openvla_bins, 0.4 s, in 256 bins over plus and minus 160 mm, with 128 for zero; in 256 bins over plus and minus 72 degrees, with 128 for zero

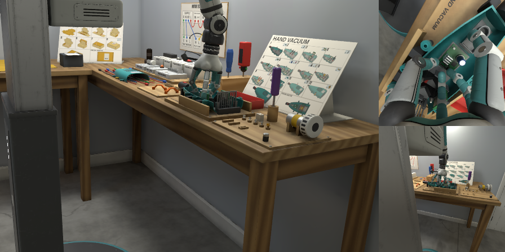R 53 -120 1451, -15 95 28, 96 7 29, 21, tips 0 -23 148, 82 -27 147, 11 15 147, -8 11 147, -110 -36 130. Base. Camera 1179, 4 -96 -27

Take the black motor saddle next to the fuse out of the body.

128 126 128 128 128 128 33 128 129 128 128 128 128 128 128 128 127 129 128 128 128 128 128 128 128
